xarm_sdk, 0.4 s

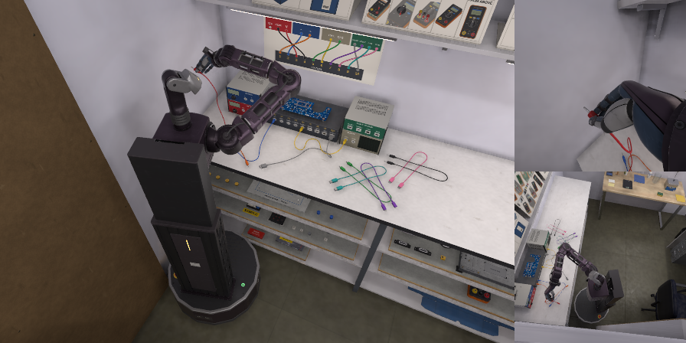R 415 49 1261, -20 71 -68, 96 26 -1, 6, tips 15 30 105, 15 49 106, 3 46 106, -10 40 102, -24 41 92. Base. Camera -845 -461 2125, 64 14 -76, 18 -98 -3
arm.set_servo_cartesian([414.9, 49.2, 1260.7, -179.6, -47.5, 104.9])
arm.set_gripper_position(59)
arm.move_thumb(14.6, 29.5, 104.9)
arm.move_index(15.1, 49.0, 106.4)
arm.move_middle(2.5, 46.5, 106.1)
arm.move_ring(-10.5, 40.4, 102.4)
arm.move_little(-23.5, 41.0, 92.0)
base.move(0.0, 0.0, 0.0)

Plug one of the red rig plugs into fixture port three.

arm.set_servo_cartesian([418.1, -31.3, 1187.2, -180.1, -41.5, 99.2])
arm.set_gripper_position(0)
arm.move_thumb(15.6, 57.1, 93.0)
arm.move_index(16.2, 31.2, 99.3)
arm.move_middle(3.6, 37.0, 102.1)
arm.move_ring(-10.5, 38.4, 102.4)
arm.move_little(-23.6, 40.0, 92.0)
